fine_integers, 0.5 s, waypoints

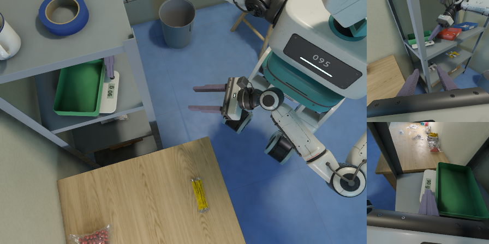R 460 -562 867, 59 43 -69, 59 -81 0, 0. L 362 -254 892, 35 -80 -49, -91 -41 3, 60. Camera 705 -44 1791, -26 -20 -94, -61 79 0
45954,-56166,86739,-25509,-8344,-10960,0,36177,-25371,89241,19469,-12324,11187,6011

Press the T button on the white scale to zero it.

45988,-56224,86041,-25505,-8349,-10960,0,36164,-25364,89244,19465,-12322,11188,6011
